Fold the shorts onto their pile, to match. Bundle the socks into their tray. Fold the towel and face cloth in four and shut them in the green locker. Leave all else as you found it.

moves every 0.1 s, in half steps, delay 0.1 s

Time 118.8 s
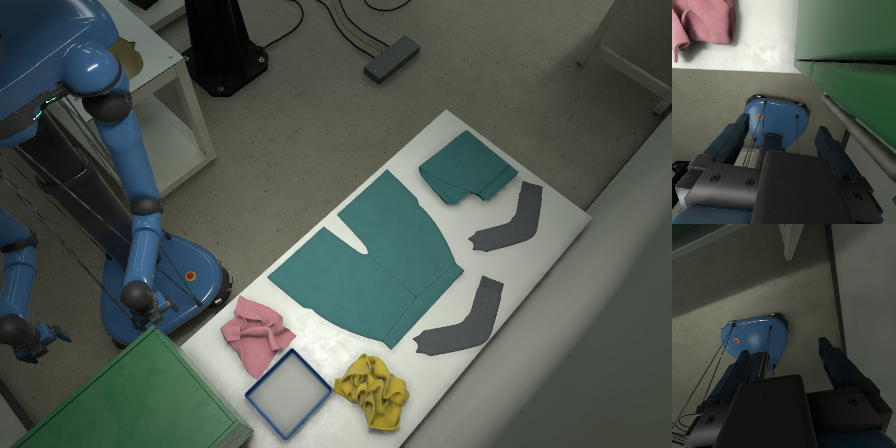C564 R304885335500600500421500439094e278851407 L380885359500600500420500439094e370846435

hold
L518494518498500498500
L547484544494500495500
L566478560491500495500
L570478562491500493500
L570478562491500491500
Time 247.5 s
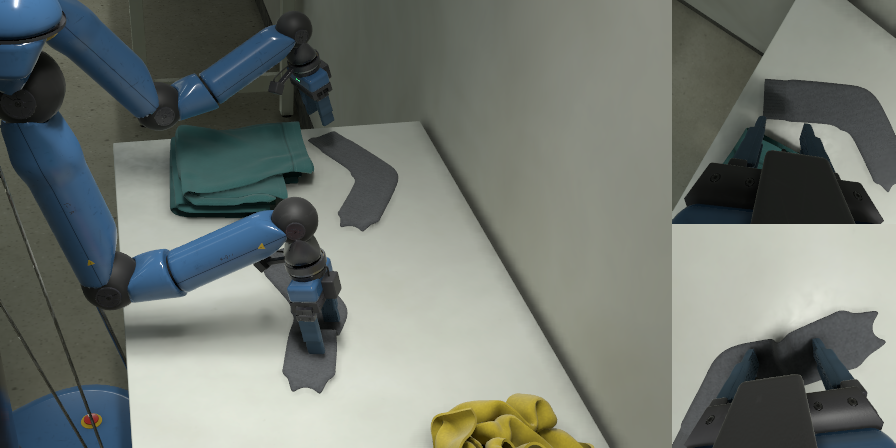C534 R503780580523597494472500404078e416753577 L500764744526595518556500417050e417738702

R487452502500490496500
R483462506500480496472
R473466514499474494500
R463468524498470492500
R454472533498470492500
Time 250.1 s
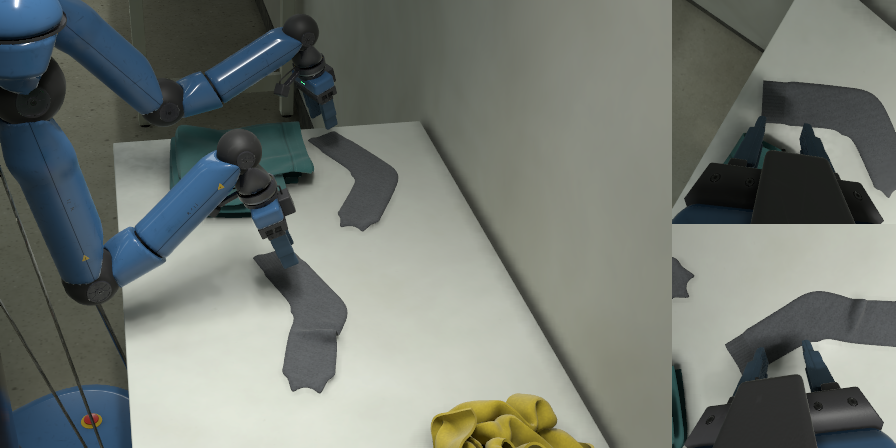C534 R490765621535594506517500401050e409754584 L502767745522596516557500418050e420736704

R544502581500504500500 L509512504497498504500
R547502586500504500500 L510514506497498504500
R549504587501504502500 L510514506497498504500
R549506587501504502500 L509514504497498504500
R549506587501504502500 L509514504496498505500
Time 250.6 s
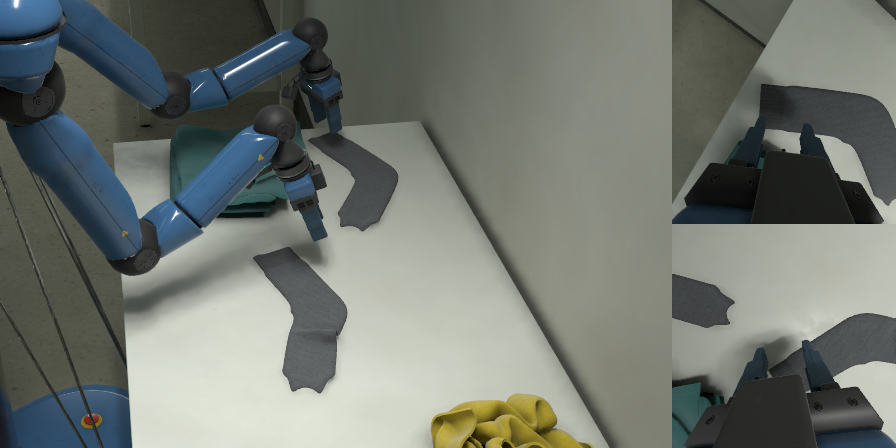C534 R502766642534594504513499401050e425747598 L504771746519597514559500419050e423733705

R546506584501504502500 L509512504496498505500
R544510581501504502500 L509512504497498504500
R541516576501504502500 L509512504497498504500
R537522568501504502500 L507512505497498504500
R533526564502502504500 L506510504499498503500
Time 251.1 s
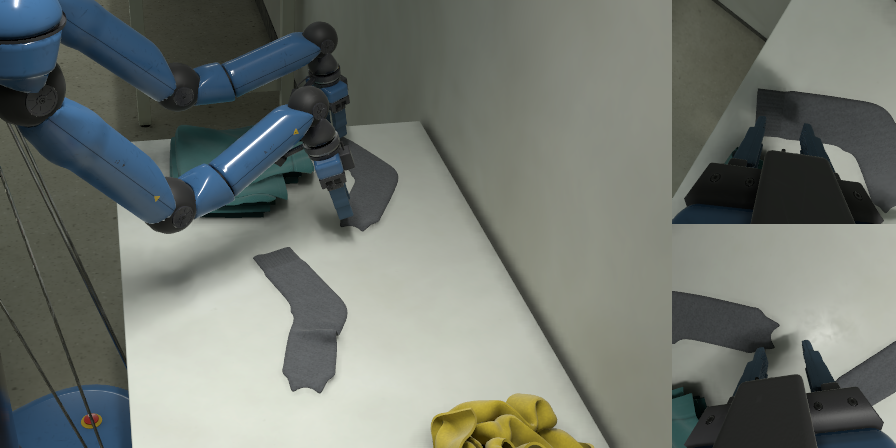C534 R514770664532595502509499400050e437735613 L507775748514598511560500420050e427729708

R530526559502502504500 L508508503499498503500
R529526552501502502500 L505508502496498502500
R526524547501502502500 L505506502
R515514528 L504504503
R505504509 L500500500501500502500
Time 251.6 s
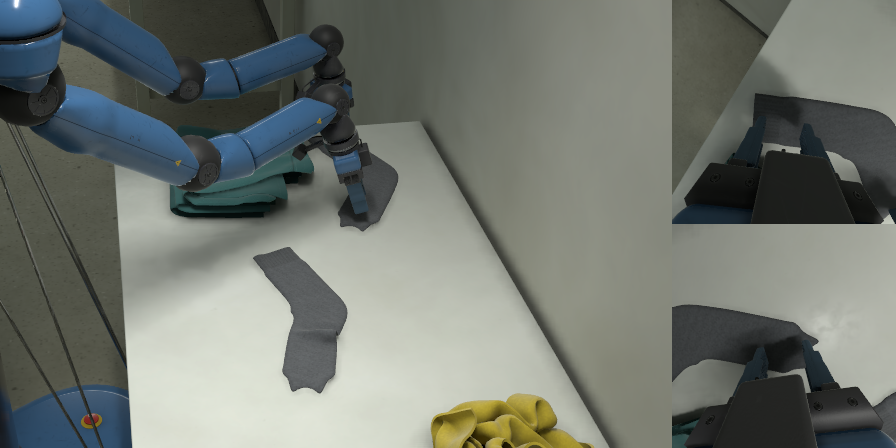C534 R521777678529596501507499400050e445721623 L509777749513599509561500421050e429726709

hold
L499498498500500500500
hold
hold
hold
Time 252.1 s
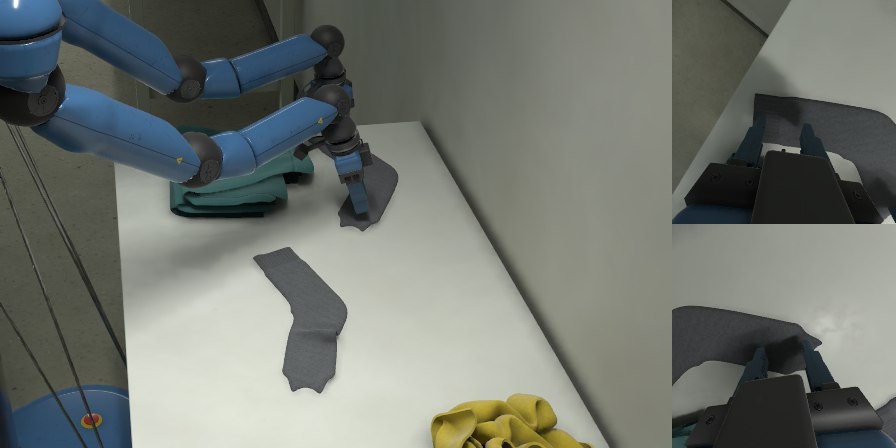C534 R521777678529596502507500400050e445722623 L509777749512599509561500421050e429726709

R501500497 L500498500
hold
hold
hold
hold
R500508504 L500510500
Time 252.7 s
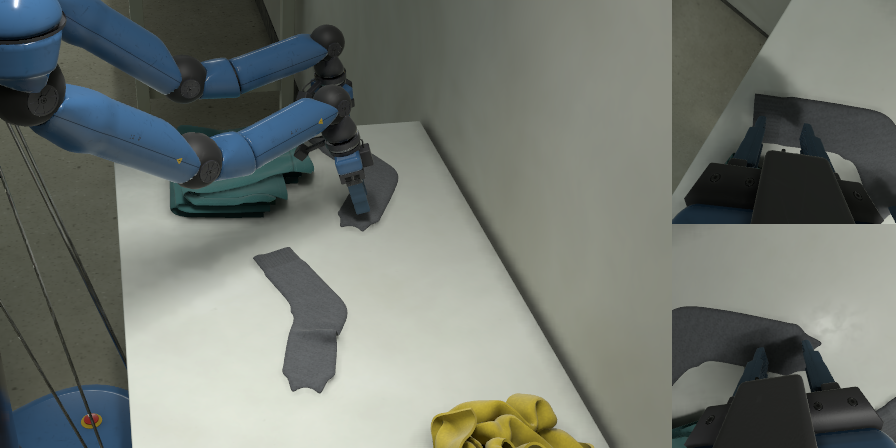C534 R521777677529596502507500400050e445722622 L509777749512599509561500421050e430726709

R501518506 L500520500
R502520508502502499500 L499524498
R504518507 L500522500
R502510504 L500512500
hold
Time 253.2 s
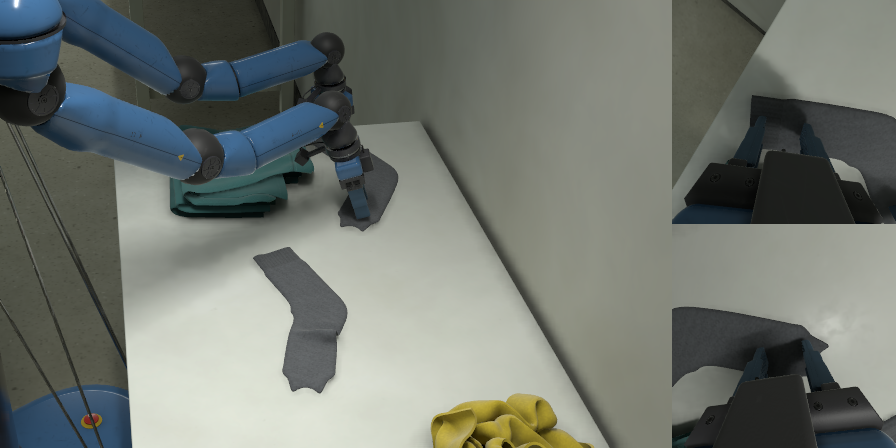C534 R522781679530596502506500400050e446720624 L509782749512599509561500421050e429726709

hold
hold
hold
R500502500 L498502501
R500504500
R500506500 L499502498
